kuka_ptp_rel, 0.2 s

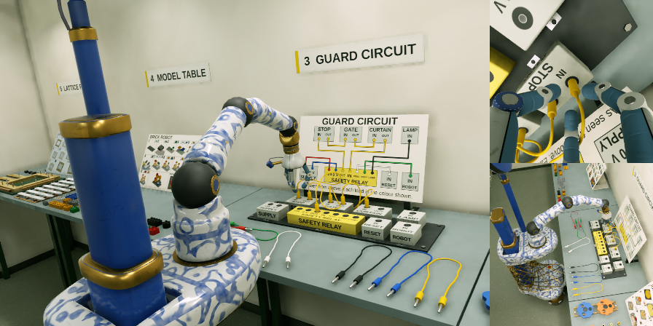R joints -21 62 -19 53 20 57 -10, 707 148 839, 16 4 -99, 96 24 16, 31, tips 0 -23 147, 20 11 147, -21 12 147. Torso joints 499. Base. Camera -553 -697 1322, 73 64 -24, 63 -77 -12

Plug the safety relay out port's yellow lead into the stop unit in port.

PTP_REL {A1 1.12, A2 -3.29, A3 -0.23, A4 2.53, A5 -0.68, A6 3.01, A7 -1.10}
GRIP(30.0)
